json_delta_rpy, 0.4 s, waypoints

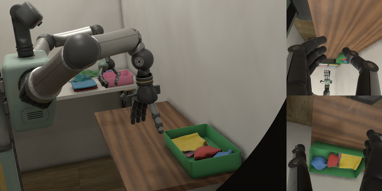R 427 -339 203, 0 0 -100, -25 97 0, 126, tips 0 -76 145, 23 74 147, 0 74 147, -23 74 147. L 460 403 190, 0 -58 -82, 100 0 0, 33, tips 0 27 145, 23 -24 147, 0 -25 147, -23 -24 147. Base. Camera 53 -1603 686, 27 92 -27, 95 -30 -9

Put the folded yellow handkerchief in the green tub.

{"done": true}
